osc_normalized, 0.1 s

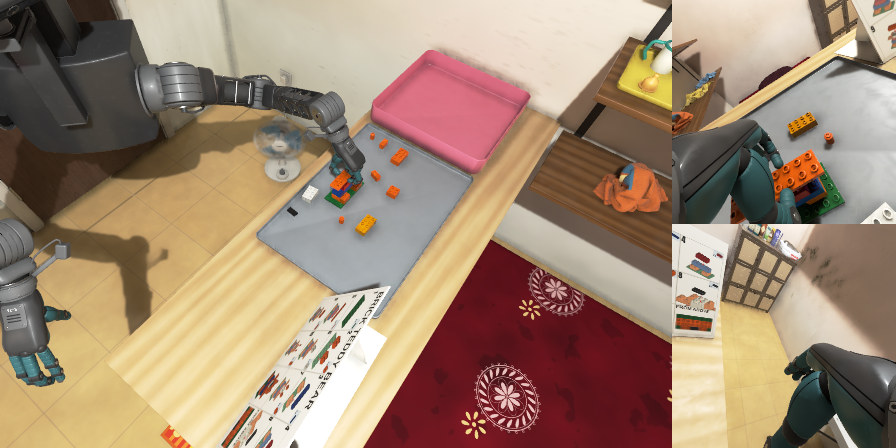R 636 10 1011, 0 0 -100, 100 0 0, 96, tips 15 -12 123, 21 106 124, 4 106 125, -13 107 122. L 213 658 859, -3 -9 -100, -72 -69 8, 17, tips 16 -22 107, 18 -65 108, 6 -45 65, -10 -42 58. Base. Camera 950 424 1781, -53 16 -83, 21 98 5

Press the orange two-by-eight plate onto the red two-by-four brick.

[0.000, 0.000, 0.000, 0.000, 0.000, 0.000, -1.00, 0.000, 0.000, 0.000, 0.000, 0.000, 0.000, 0.000, 0.000, 0.000, 0.000, 0.000, 0.000, 0.000, 0.000, -0.015, 0.000, 0.000, -0.007, 0.95, 0.000, 0.000, 0.000, 0.000, 0.000, 0.000, 0.000, 0.000, 0.000, 0.000, 0.000, 0.000, 0.000, 0.000, 0.000]
